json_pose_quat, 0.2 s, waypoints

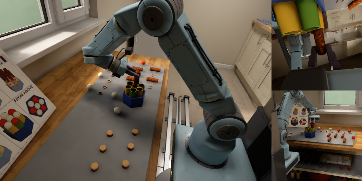R 405 -137 146, -87 -24 -43, 26 -97 1, 23. Base. Camera 291 450 495, 15 -80 -59, -97 -24 8
{"arm": {"position": [0.405, -0.137, 0.146], "rotation": [0.074, 0.837, 0.108, -0.531], "gripper": 0.023}, "base": [0.000, 0.000, 0.000]}

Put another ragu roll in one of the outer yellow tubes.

{"arm": {"position": [0.405, -0.138, 0.130], "rotation": [0.074, 0.839, 0.106, -0.529], "gripper": 0.022}, "base": [0.000, -0.001, 0.000]}
